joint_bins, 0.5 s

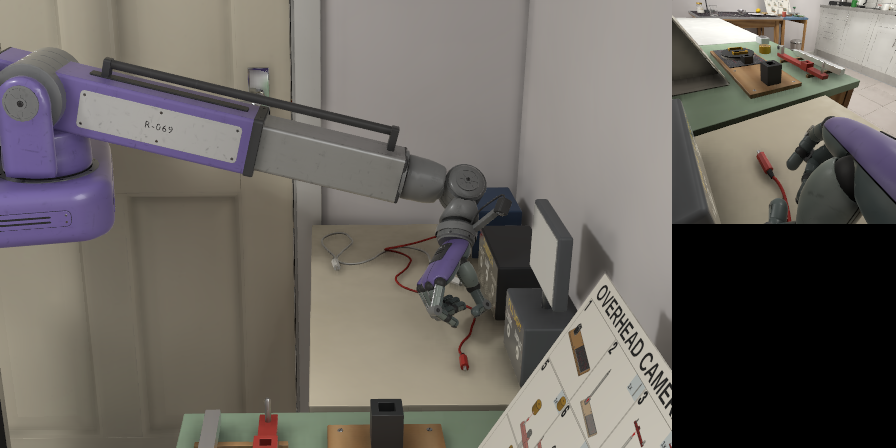R joints 15 77 214 134 89 -24, 662 -335 40, 26 -48 -84, -89 -45 -2, 16, tips 17 24 104, 17 72 106, 6 37 87, -8 31 78, -19 32 70. Torso joints 621. Base. Camera 166 -1605 720, 21 91 -36, 97 -22 0

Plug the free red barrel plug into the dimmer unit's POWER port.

133 127 136 126 132 130 42 128 128 128 128 128 128 128 128 128 128 128 128 128 128 128 128 128 128 128
